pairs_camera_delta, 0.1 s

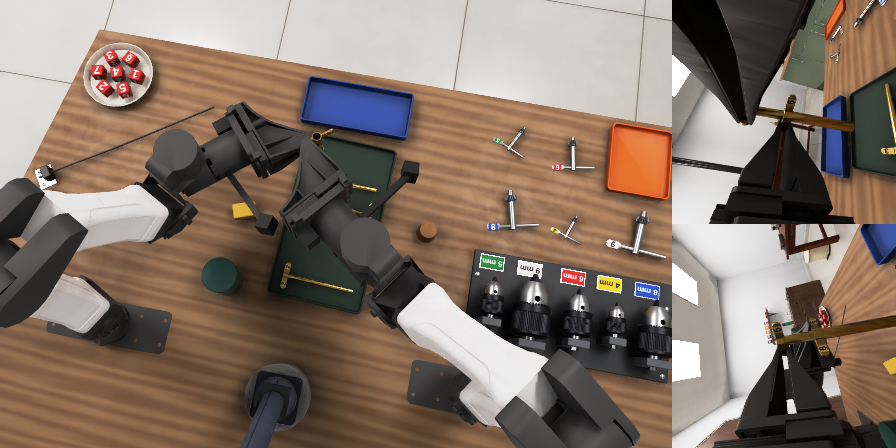R -36 -107 776, -64 -73 24, 4 29 96, 8. L -37 -119 822, 87 -48 12, 2 28 96, 8. Camera 943, 0 -21 -98

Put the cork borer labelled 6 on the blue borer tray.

R: position x=+0 y=+4 z=+18 rotation rx=+0.0 ry=+0.0 rz=+0.0 grip=-8 | L: position x=+0 y=-1 z=+0 rotation rx=+0.0 ry=+0.0 rz=-0.2 grip=-8
